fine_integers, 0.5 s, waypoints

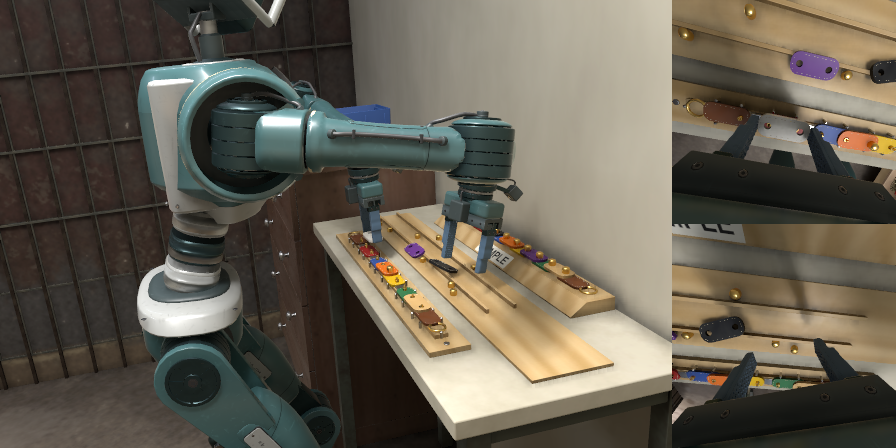R 438 -52 865, -21 -1 -98, 32 -94 -6, 80. L 329 191 864, 5 -2 -100, -1 -100 2, 68. Base. Camera -9 -1038 1283, 20 94 -29, 97 -23 -9
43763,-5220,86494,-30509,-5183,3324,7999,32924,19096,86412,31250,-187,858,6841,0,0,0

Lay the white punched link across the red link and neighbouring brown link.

44003,3524,86452,-30251,-5134,4373,7999,31934,23438,85169,31296,112,118,5881,-9,-16,-1
